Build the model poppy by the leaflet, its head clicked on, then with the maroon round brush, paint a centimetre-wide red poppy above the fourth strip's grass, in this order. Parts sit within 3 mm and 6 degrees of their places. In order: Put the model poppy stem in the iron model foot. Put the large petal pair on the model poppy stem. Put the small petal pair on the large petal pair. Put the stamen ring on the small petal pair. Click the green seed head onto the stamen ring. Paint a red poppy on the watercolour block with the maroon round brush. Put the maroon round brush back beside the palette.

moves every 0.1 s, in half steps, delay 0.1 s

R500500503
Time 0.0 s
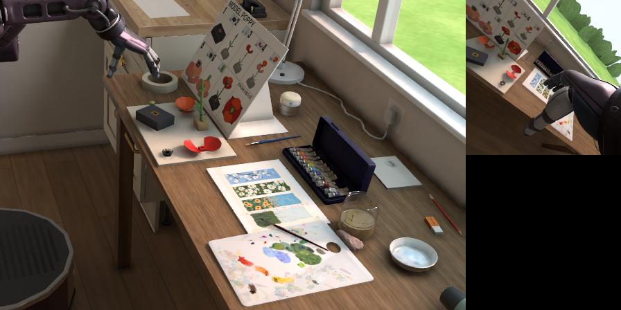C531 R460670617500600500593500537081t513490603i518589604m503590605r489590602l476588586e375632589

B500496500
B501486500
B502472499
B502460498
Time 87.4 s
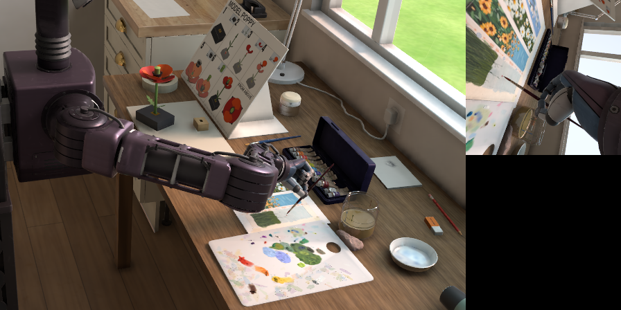C531 R567726595576564489515500599000t515531591i516545591m506537558r492535551l482534546e522672516

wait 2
R499500504
R498502507
R500506506
R499508504e501498504
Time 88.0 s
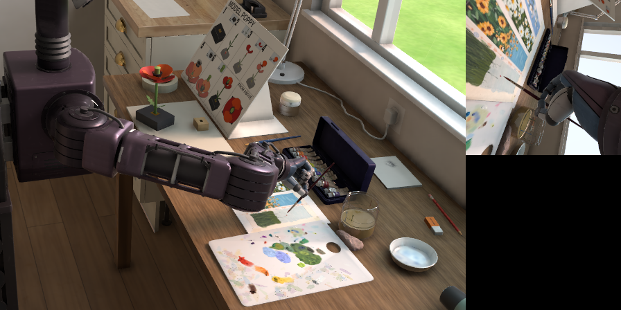C531 R567726595576564488515500599000t515531591i516545591m506537558r492535551l482534546e522672516

hold
hold
R497494500
R497488500
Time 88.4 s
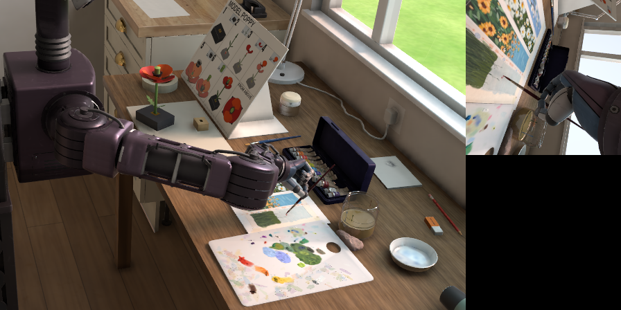C531 R567728596576564489515500599000t515531591i516545591m506537558r492535551l482534546e522672517

hold
R499494501
hold
hold
hold
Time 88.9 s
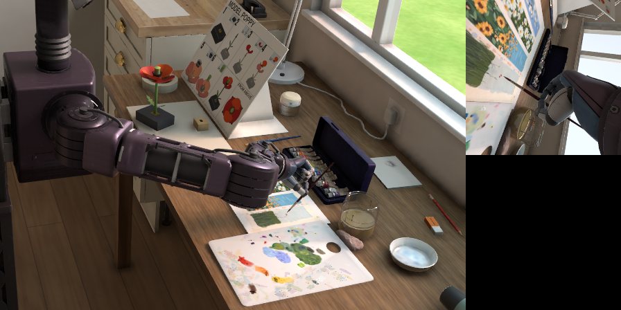C531 R567726596576564488515500599000t515531591i516545591m506537558r492535551l482534546e522671517

R501500501
R504502501
R503506500
R500508500
hold
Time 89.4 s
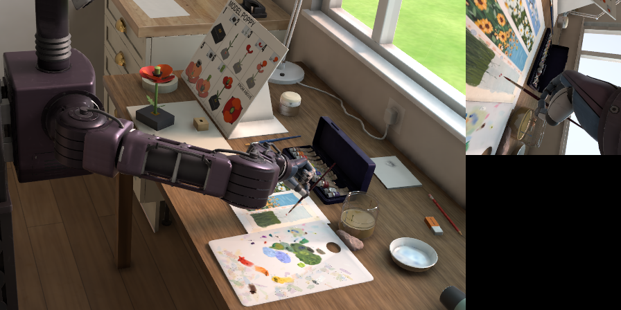C531 R568727596576564489515500599000t515531591i516545591m506537558r492535551l482534546e522672517

R499500501
R499494501
R499488501
hold
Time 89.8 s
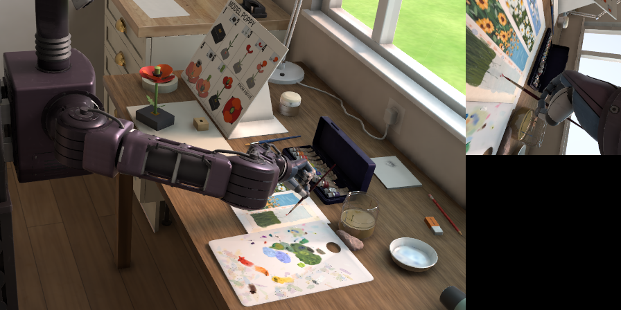C531 R568727596576564489515500599000t515531591i516545591m506537558r492535551l482534546e522672517

R497494500
hold
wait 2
R499500499
R500502494
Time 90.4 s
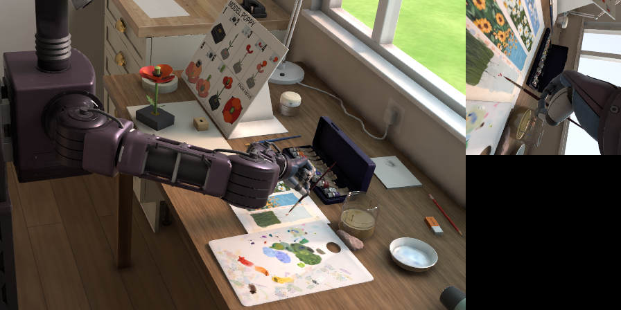C531 R568726596576564488515500599000t515531591i516545591m506537558r492535551l482534546e522671517

R499504496
R499506499
R499506501
R499502501
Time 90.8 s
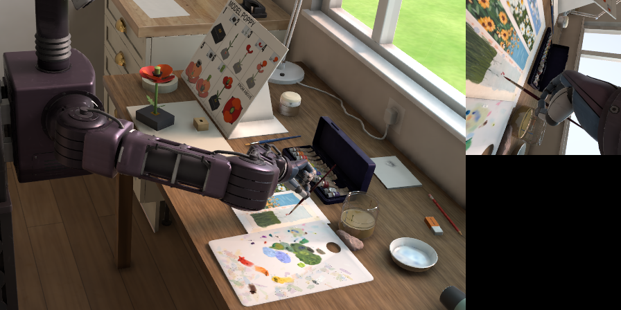C531 R568727595576564488515500599000t515531591i516545591m506537558r492535551l482534546e522672516

R499494501
R496488501
hold
R499494501
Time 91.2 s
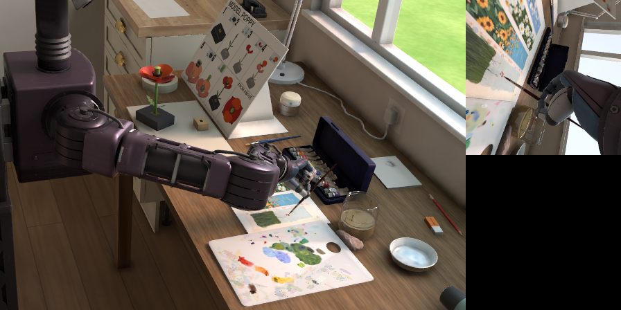C531 R568727595576564489515500599000t515531591i516545591m506537558r492535551l482534546e522672516

hold
R499498501
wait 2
R494500497
R494504497
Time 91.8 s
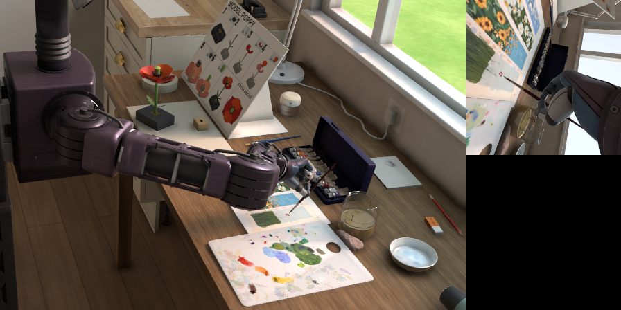C531 R568726595576564488515500599000t515531591i516545591m506537558r492535551l482534546e522671516

R493508498
R496508501
hold
R499496501
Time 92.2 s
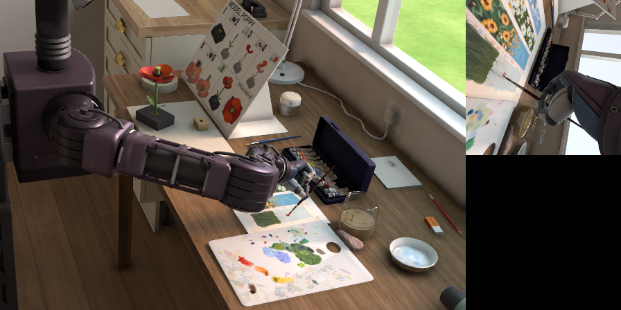C531 R568728594576564488515500599000t515531591i516545591m506537558r492535551l482534546e522672516

R499490501
R497484500
R497480500
R497482500
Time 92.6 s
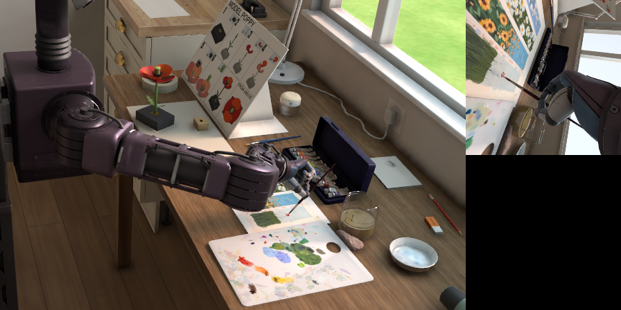C531 R568727594576564488515500599000t515531591i516545591m506537558r492535551l482534546e522672515

hold
R499496501
hold
hold
R497508506
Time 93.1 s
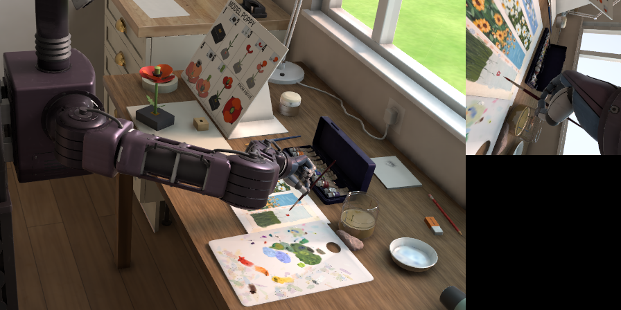C531 R568724594576564488515500599000t515531591i516545591m506537558r492535551l482534546e522670515

R496516507
R496518507
R496514504
R497508503
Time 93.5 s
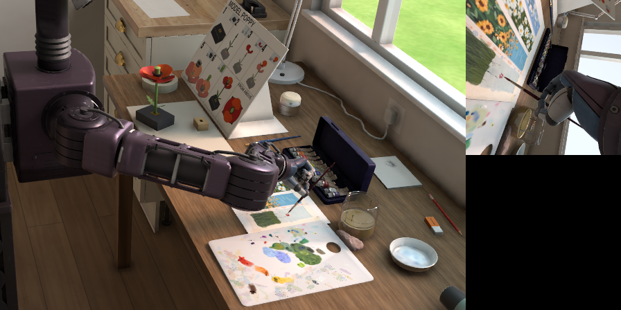C531 R567726595576564488515500599000t515531591i516545591m506537558r492535551l482534546e522672516

hold
R499492501
R497486500
R497480500
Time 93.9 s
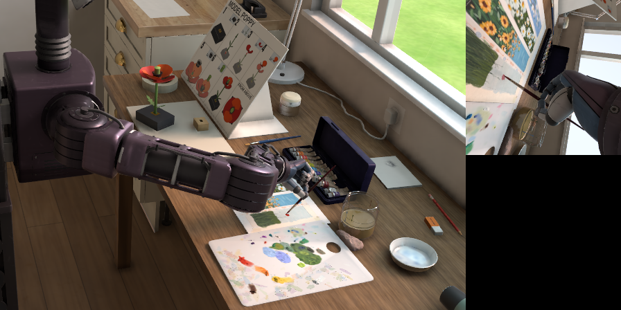C531 R567728595576564488515500599000t515531591i516545591m506537558r492535551l482534546e522673516

R497480500e501480499
R499486501
hold
hold
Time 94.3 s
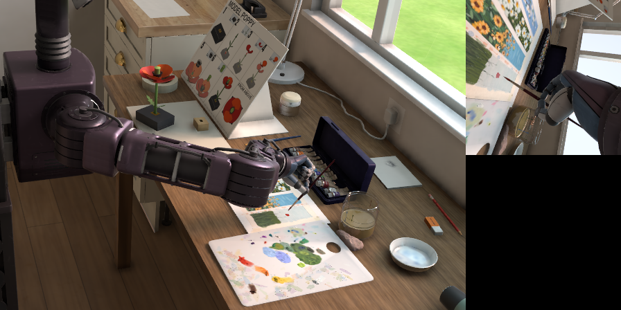C531 R567724595576564489515499599000t515531591i516545591m506537558r492535551l482534546e522670516

hold
R497482500
R494470497501500501500
R492474491505504514500
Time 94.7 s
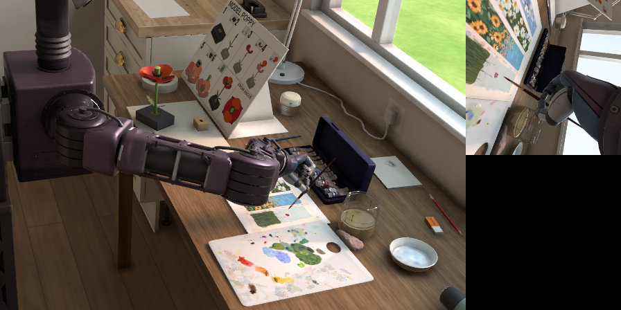C531 R567723595576564489515500599000t515531591i516545591m506537558r492535551l482534546e522669516

R489492483510508527500
R488506476512510536500
R485514473512512536500
R485516473514512537500
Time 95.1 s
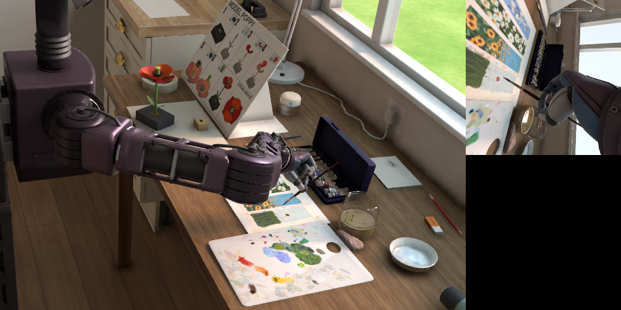C531 R565722592563577489520497598000t515531591i516545591m506537558r492535551l482534546e521666512

R483518474514512537500
R485518473514512537500
R485518473514510537500
R488518473514512537500
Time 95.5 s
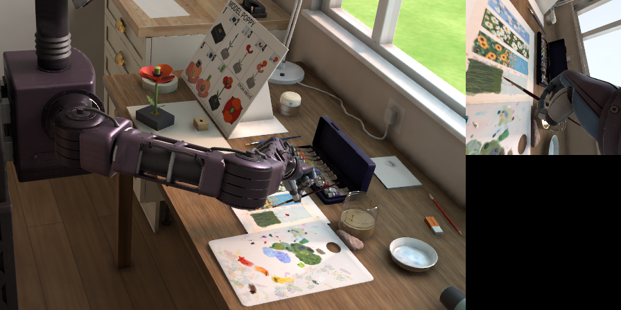C531 R562726587545589492528494596000t515531590i516545591m506537558r492535551l482534546e520665507

R488520476514512537500e496490484
R488524479514512537500
R489524480515510538500
R492526483515512538500
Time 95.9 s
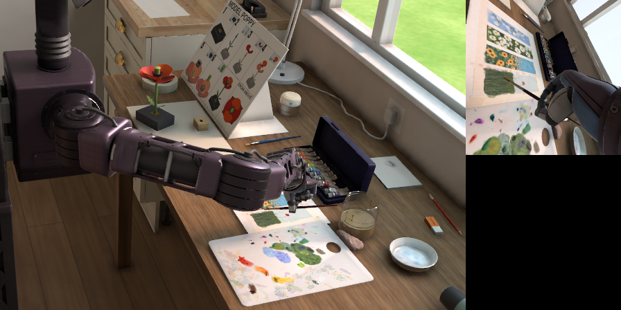C531 R559731582518598499538494592000t515531591i516545591m506537558r492535551l482534546e519663504

R495526483514512537500
R496530487512512538500
R496532490514510537500
R497530494514510534500
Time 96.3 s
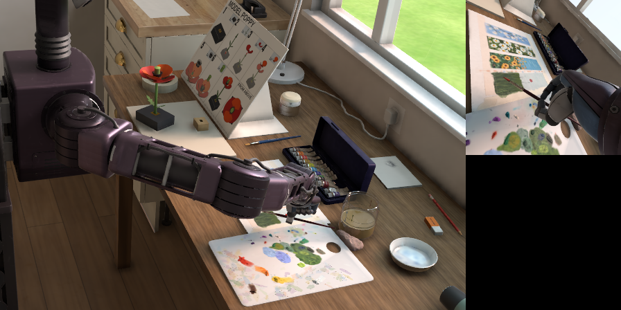C531 R557736579493599507546497588000t515531591i516545591m506537558r492535551l482534546e518667503

R499526496511508528500
R499516499505506517500
hold
hold
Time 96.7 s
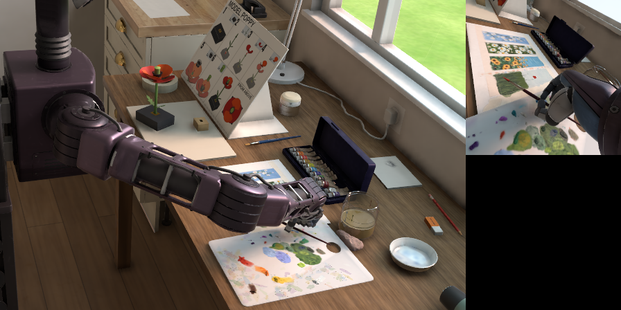C531 R557741578477596514551499586000t515531591i516545591m506537558r492535551l482534546e518674503

hold
hold
R497508503
R497516503500502500500
R497520503
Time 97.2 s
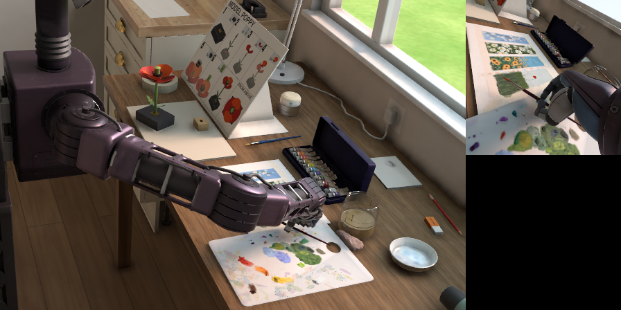C531 R557741578477596514551499586000t515531591i516545591m506537558r492535551l482534546e518674504

R499516501
R497510500t500501500i500499500
Rt500499500i500501500
Rt500496500i500503500
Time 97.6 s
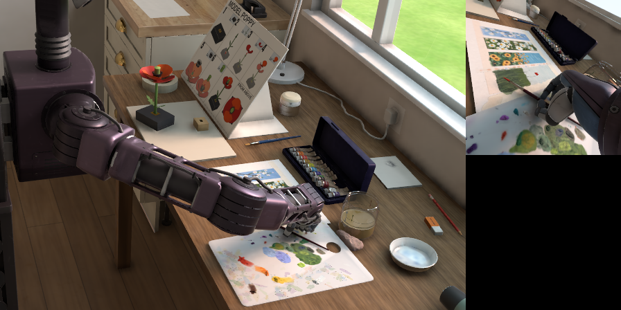C531 R557744579477596514552500585000t515531591i516545591m506537558r492535551l482534546e518676504

R499498501t500494500i499506499
Ri499509500m500500502r500500502l500500501
Rm500500503r500499502
Rm500500504r500499503l500500501
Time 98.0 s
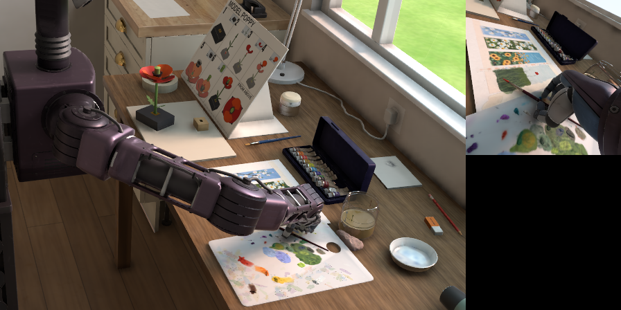C531 R557745578477596514552500585004t515527591i516549591m506537558r492535551l482534546e518676504

R499496501l500500501
R497482500r500500502l500500501
R494468500t499494500i499505500l500500501
R489454497t498488500i498513500r500500501l501499502e499466484
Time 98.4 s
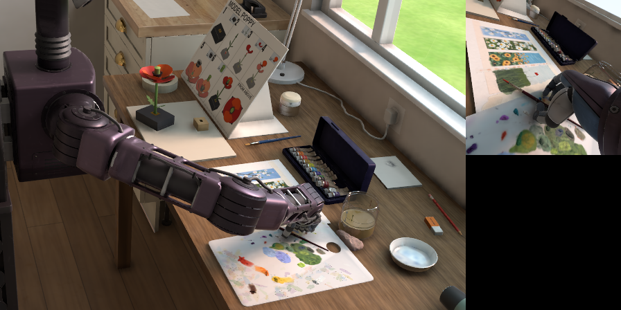C531 R557744579477596514552499586008t515525591i515555592m506536562r492534554l482534548e518676504

R479448493t498488500l501499502
R465436487t498492500l500500501
R449430482l500500501
R441424479t500498500
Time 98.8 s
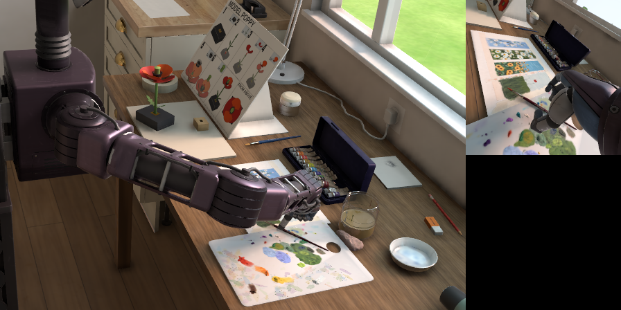C531 R554736577478596514552499585026t513513591i513566592m506537562r492534555l482533549e517669499

R441426479
R448436484
R461452488e479470470
R477472494e489480486
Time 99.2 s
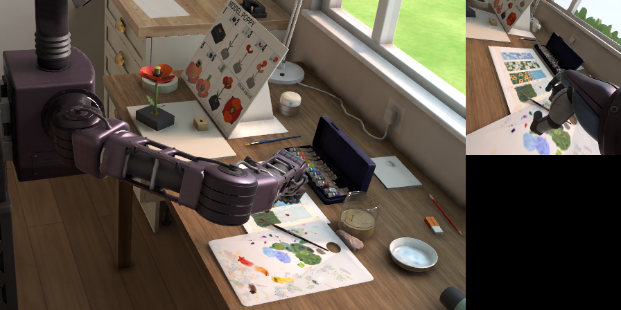C531 R543721573478596514552499585029t513511591i513568592m506537562r492534555l482533550e512661490

Re497496497
hold
R499500501
hold
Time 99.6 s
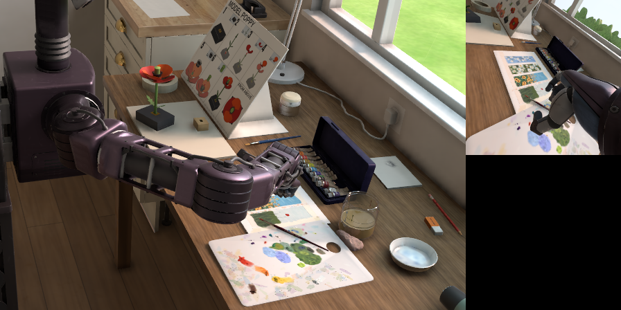C531 R540717572477596514552500585029t513511591i513568592m506537562r492534555l482533550e510659488

hold
hold
hold
hold
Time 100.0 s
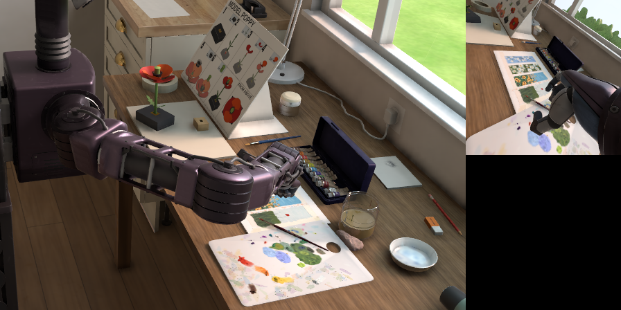C531 R540717572477596514552499585029t513511591i513568592m506537562r492534555l482533550e510659488

hold
hold
hold
hold
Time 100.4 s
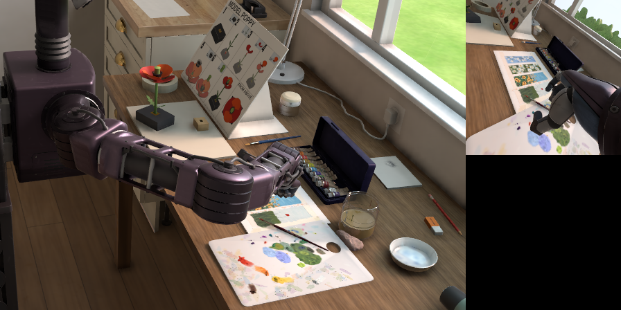C531 R540717572477596514552499585029t513511591i513568592m506537562r492534555l482533550e510659488

done
